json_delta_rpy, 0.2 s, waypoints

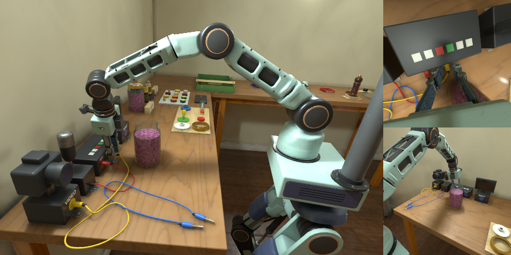R 675 70 55, 9 -26 -96, 15 -95 27, 28. Base. Camera 278 697 489, 15 -89 -42, -98 -19 6

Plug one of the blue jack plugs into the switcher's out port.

{"arm": {"position": {"x": -15.6, "y": 12.2, "z": 20.0}, "rotation": {"roll": 0.8, "pitch": 0.0, "yaw": 6.1}}}
